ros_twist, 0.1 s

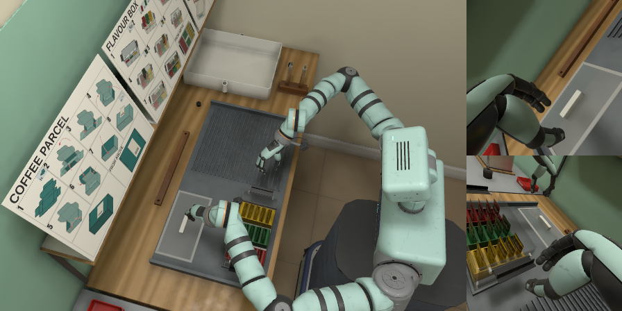R 491 -110 178, -17 29 -94, 86 50 0, 24, tips 13 21 105, 18 57 106, 3 58 105. L 668 126 165, 1 0 -100, -98 21 -1, 35, tips 12 -15 104, 18 -63 105, 4 -63 105. Base. Camera 472 567 1343, 11 -51 -85, -97 -26 2

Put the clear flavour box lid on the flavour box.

right_twist: {linear: {x: 0.000, y: 0.000, z: 0.000}, angular: {x: 0.00, y: 0.00, z: 0.00}}
right_gripper: {position: 0.024}
right_thumb: {thumb_x: 0.000, thumb_y: 0.000, thumb_z: 0.000}
right_index: {index_x: 0.000, index_y: 0.000, index_z: 0.000}
right_middle: {middle_x: 0.000, middle_y: 0.000, middle_z: 0.000}
left_twist: {linear: {x: 0.216, y: -0.057, z: -0.084}, angular: {x: 0.03, y: 0.08, z: 0.59}}
left_gripper: {position: 0.036}
left_thumb: {thumb_x: 0.000, thumb_y: 0.000, thumb_z: 0.000}
left_index: {index_x: 0.000, index_y: 0.000, index_z: 0.000}
left_middle: {middle_x: 0.000, middle_y: 0.000, middle_z: 0.000}
cmd_vel: {linear: {x: 0.000, y: 0.000}, angular: {z: 0.00}}
